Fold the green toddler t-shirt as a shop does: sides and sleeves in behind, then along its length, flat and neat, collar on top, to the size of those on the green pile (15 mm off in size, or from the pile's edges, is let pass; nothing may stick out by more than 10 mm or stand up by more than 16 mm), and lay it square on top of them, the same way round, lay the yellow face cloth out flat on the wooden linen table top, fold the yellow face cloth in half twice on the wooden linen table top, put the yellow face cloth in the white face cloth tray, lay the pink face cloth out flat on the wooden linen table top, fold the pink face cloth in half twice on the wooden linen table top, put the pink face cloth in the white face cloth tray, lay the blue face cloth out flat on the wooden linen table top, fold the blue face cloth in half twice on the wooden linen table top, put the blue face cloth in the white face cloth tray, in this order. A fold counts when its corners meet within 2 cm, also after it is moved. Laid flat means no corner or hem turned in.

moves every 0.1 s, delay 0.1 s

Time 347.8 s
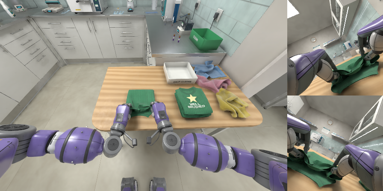C551 R506616324477568570498428569000t515538624i517554625m507544565r490542558e588585250 L476616322518568571502572431000t516462623i517445624m507456565r490458558e398573266 E500552

R498498499t500494501i499507501r500500505 L502498499t500506501i499494501r500501505
R497500496t500497500i500503500 L503500496m500501504
R497500494i500502500m500500502 L503500495m500500502
R497500494t500499500 L503500494t500501500
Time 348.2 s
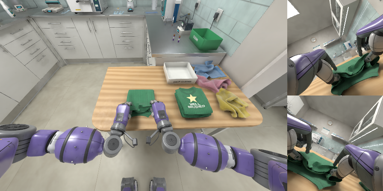C551 R505615323477568570498428569006t515531625i516562625m507544573r490541565e588586250 L476616321518568571502572431007t515469624i516437625m506457574r490460566e398574266 E500552

R497500495t500499500i499501500 L503500495
R497501494 L503501494
R498500494 L502500494e502501501
R499500493 L501500493e502500501
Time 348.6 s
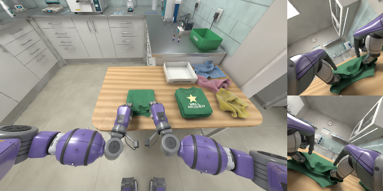C551 R504615321477568570498428569007t515531625i515563625m507544575r490541566e587586249 L477616319518568571502572431008t515470624i516437625m506457574r490460566e399575266 E500552

R499499493 L501499493
R499499492 L501500492
R499499492 L501499493
R499499492499500500500 L501498493499500500500
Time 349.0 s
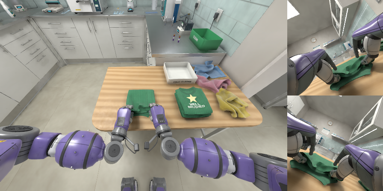C551 R503615318477568570498428569008t515530625i515563625m507544575r490541566e587587248 L478616316518568571502572431008t515470624i516437625m506457574r490460566e399575266 E500552

R501497492496500500500 L499496492496500500500
R504495490493500500500 L498495491493500500500
R506493489491500500500 L497493490491500500500
R505493488490500500500 L497492489490500499500
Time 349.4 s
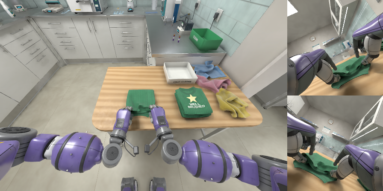C551 R504614314477571566498431573008t515530625i515563625m507544575r490541566e589586246 L478614313518571568502569427008t515470624i516437625m506457574r490460566e397575265 E500552

R505493489490500500500 L496492490490500499500
R504494490491500499500 L497493491491500500500
R503496493494500499500 L498496494494500500500
R501498497
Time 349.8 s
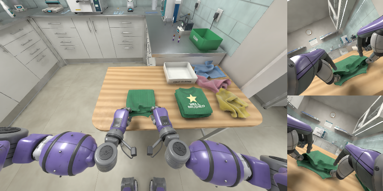C551 R506611309477579556497442581008t515530625i515563625m507544575r490541566e592584246 L476612308519580557503558419008t515470624i516437625m506457574r490460566e394572264 E500552

L500500499
hold
R500500501 L500500501
R500503506502499500500e501498504 L499503506502500500500e502499504
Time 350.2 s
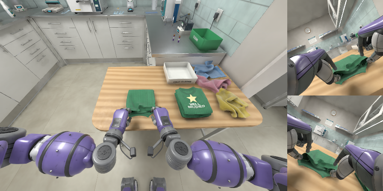C551 R506611308478581554497444583008t515530625i515563625m507544575r490541566e592584246 L476611307519581556503556417008t515470624i516437625m506457574r490460566e394571264 E500552

R501507511505499501500t500499500i500501500e500498504 L498505511505500500500t500501500i500499500
R501509514506500501500 L498507514507500501500
R501509514506500500500 L498506514507500501500
R501508514506500500500 L498506513506500500500
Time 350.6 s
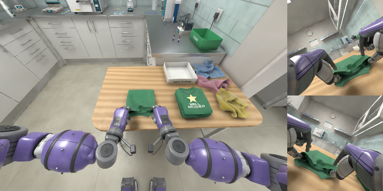C551 R506613313477577559497439579009t515530625i515563625m507544575r490541566e592583247 L475613312518577561502562422009t515470624i516436625m506457574r490460566e394571265 E500552

R502508514506500500500 L497506514506500500500i499499500
R501505512504500500500 L498504512
R500502511 L500502510
R499499510 L500500509
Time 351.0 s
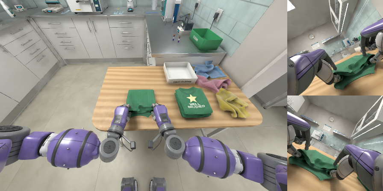C551 R507616319477573564497433574009t515529625i515564625m507544575r490541566e591584248 L475615317518573566502567426009t515470624i515436625m506457574r490460566e395572265 E500552

R499500509 L500501509
R499500509 L500501509
R500500509 L500500508
R500500509 L500500508e502497506
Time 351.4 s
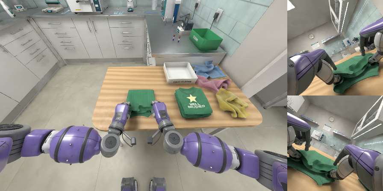C551 R506616322477573564497433574009t515529625i515564625m507544575r490541566e590585249 L475615321518573566502567426009t515470624i515436625m506456574r490460566e396572266 E500552

R500500508 L500500508
R499499506
L500500502
R500500500
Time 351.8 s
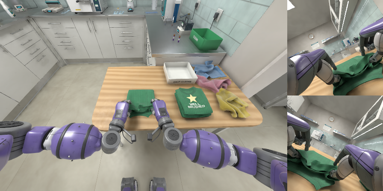C551 R506615325477573564497433574009t515529625i515564625m507544575r490541566e589584251 L475615323518573566502567426009t515470624i515436625m506456574r490460566e396571268 E500552

hold
Rt500501500 Lt500498500i500502500
R500501499t500506499i500496499m500500499 L500501499t500496499i501504499m500500499
Rt501510498i501491498m500500497r500500497e501498502 L500502498t500498500i500502500m500500499
R500501498t501512497i502489497 L500502498i500501500
R500501499t501509497m500500497r500500497 Lt500496499i500505499m500500499r500500499
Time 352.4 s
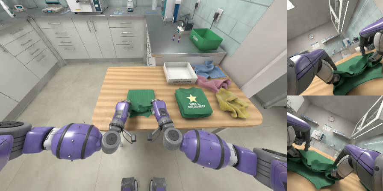C551 R506616325477573564497433574002t515534624i516560625m507544573r490541565e589584251 L475616323518573566502567426005t515468624i516439625m506457574r490460566e396571268 E500552

R500502498t500506498i501495498m500500497r500500497 L500501499t501491497i502510497m500500497r500500497
R500502498m500500497 L500502498t501490497i502510497
Rm500500497r500500497 L500502498m500500497r500500497
R500501498m500500497r500501497 L500501498m500500497r500500497
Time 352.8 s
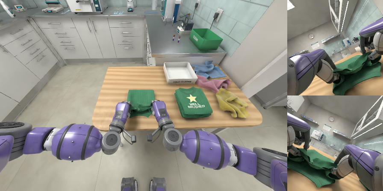C551 R506616324477573564497433574000t516539623i517556623m507544569r490541561e589584251 L475616323518573566502567426000t516462622i517445623m506456571r490460563e396571267 E500552

R500501498i500495498m500500497 L500501499t500495499m500500497
R500502498m500500497r500501497 L500501498i500505499m500500497r500500497
Rm500500497r500501498 L500501499t500494498m500500497
Rm500500497 Li501506498m500500497r500499497
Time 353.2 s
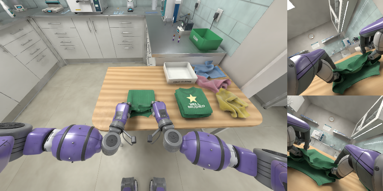C551 R506617324477573564497433574000t516539623i516556623m507544566r490542558e589585250 L475617322518573566502567426000t516462623i517445624m506456568r490460560e396571267 E500552

Rm500501498r500501499 Lt500493498i501507498m500500497
Lr500499498
Lm500499498r500499498
Lt500492498
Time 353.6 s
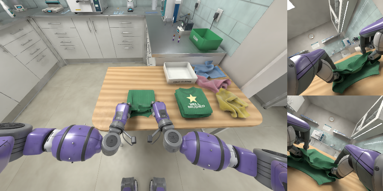C551 R506617324477573564497433574000t516539623i516556623m507545563r490543556e589585250 L475617322518573566502567426000t516462623i516446624m506456564r490458557e396572267 E500552

Li501507497r500499499
hold
Li501508497
R500499501 L500499500
R500494503498500501500 L500494503498499500500
R500488506495500501500 L499489506495500499500t501492497
R501484509492500500500 L499484510493500499500
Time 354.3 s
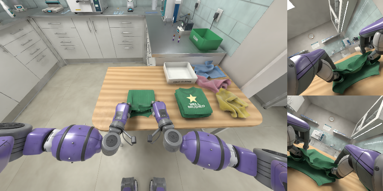C551 R506616324477573564497434575000t516539623i516556623m507545563r490543556e589584251 L475616322518573565502566425000t515462623i516446624m506455563r490457556e396571267 E500552

R501481511491500500500 L498481512491500499500
R501479513490500500500t500506498 L499479514490500499500e493479511
R501478515489500500500 L499478515489501499500
R501478518488499500500 L499477517488501499500
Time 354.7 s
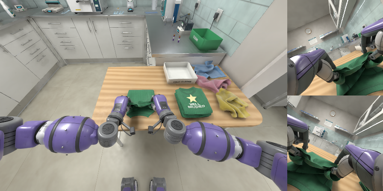C551 R507608329476581553498445583000t516539623i516555623m507545563r490543556e591579259 L474608327520581555503555417000t516462623i516446624m506455563r490457556e393563271 E500552

R501480518488499500500e501481526 L498479518488500498500
R500480519488500500500e500480527 L499480520488500498500
R500481520487500500500 L499481521488500499500
R500482522487500501500 L499482522488500499500
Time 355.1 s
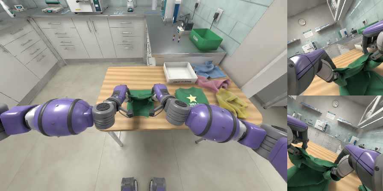C551 R507601335476588541497458591000t516539623i516555623m507545563r490543556e591573266 L474601333522588542504543410000t516462623i516446624m506455563r490457556e392556275 E500552

R501485521488500501500 L499485521488500499500
R501487520490500500500 L499487520489500499500
R500489518491499500500i501495499 L500488519490501499500e504481512
R500491517492499500500 L500491517492501499500
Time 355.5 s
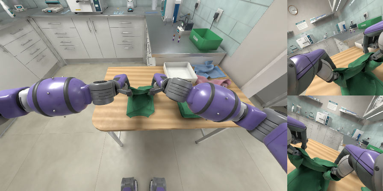C551 R507595343475594525497473596000t516539623i516555623m507545563r490543556e589567275 L474595341523593527504527404000t516462623i516446624m506455563r490457556e392548279 E500552

R500493514493500500500 L499493514493500500500
Ri501494498 L499496507
R500498502 L500498503
R501500500500500500500
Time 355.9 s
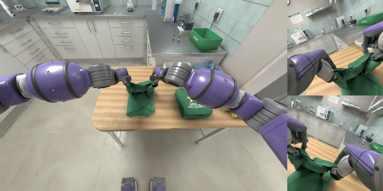C551 R507592348475595516497482598000t516539623i517555624m507545563r490543556e586563280 L474591346523596518504518402000t516462623i516446624m506455563r490457556e394543283 E500552

hold
hold
hold
hold
B505500500
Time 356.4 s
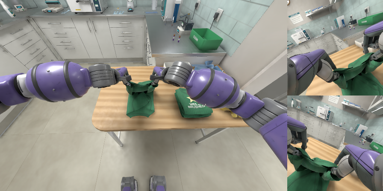C551 R507592348475595516497482598000t516539623i517555624m507545563r490543556e586563280 L474592347523596518504518402000t516462623i516446624m506455563r490457556e394543283 E500552

B517500500
B533500500
B546500499
B552500499
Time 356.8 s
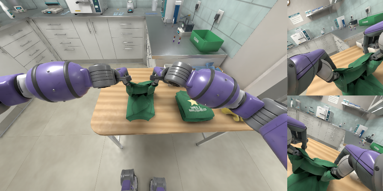C551 R507592348475595517497482598000t516539623i517555624m507545563r490543556e586563278 L474591347523595519504518402000t516462623i516446624m506455563r490457556e394543281 E500552

B547500499
B532500500
hold
hold
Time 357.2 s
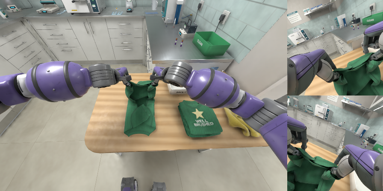C552 R507592347475596516497483598000t516539623i517555624m507545563r490543556e586563278 L474592346523596518504517402000t516462623i516446624m506455563r490457556e394543281 E500552

hold
hold
L500501502
hold
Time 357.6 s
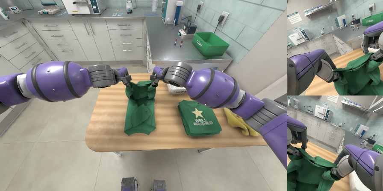C551 R507592348475595516497482598000t516539623i517555624m507545563r490543556e586563280 L474591347523596518504518402000t516462623i516446624m506455563r490457556e394543283 E500552

hold
hold
hold
hold
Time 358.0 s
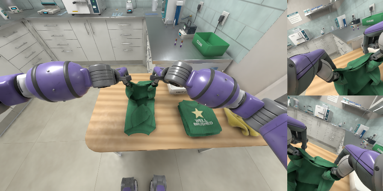C551 R507592348475595516497482598000t516539623i517555624m507545563r490543556e586563280 L474591347523596518504518402000t516462623i516446624m506455563r490457556e394543283 E500552

R500501503498500500500 L500501503498500500500
R500502506497500500500 L500502506497500500500
R500503509495500500500 L500503509495500500500
R500504510494500500500 L499504511494500500500
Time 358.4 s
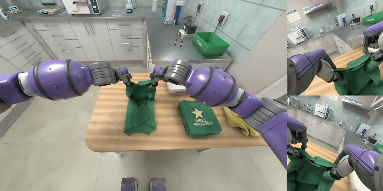C551 R507593349475596514497485599000t516539623i517555624m507545563r490543556e586562281 L474592348523596515504515401000t516462623i516446624m506455563r490457556e395543283 E500552

R499505512493500499500 L499505513493500500500
R499506513493500499500 L499506513493500499500
R499508514493500500500 L499508514493500499500
R500509515492500500500 L499510515492500499500
